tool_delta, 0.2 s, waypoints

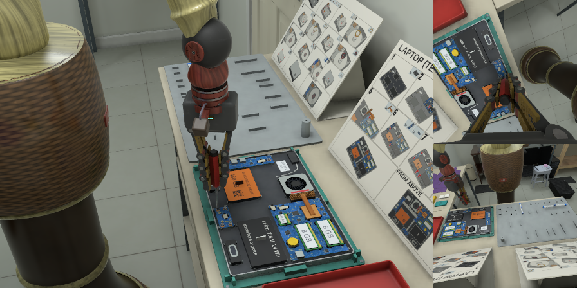R -28 581 742, 0 100 1, -99 0 15, 16. Camera 1539, -3 56 83, 100 5 0

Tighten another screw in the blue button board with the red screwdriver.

R500500501500501500484
